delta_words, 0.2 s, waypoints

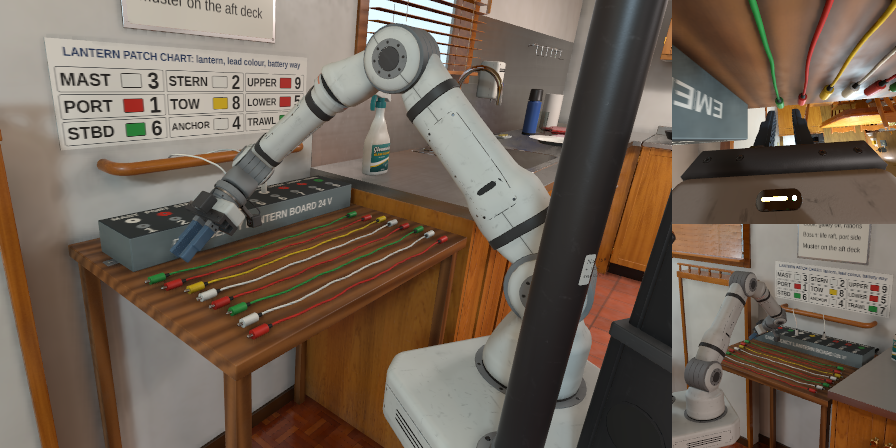R -266 343 766, -50 64 -59, 76 0 -65, 22. Base. Camera 392, 2 33 94, 100 -6 0

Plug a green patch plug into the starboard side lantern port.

R left 12 down 2 near 9 tipaway 0 B500500500
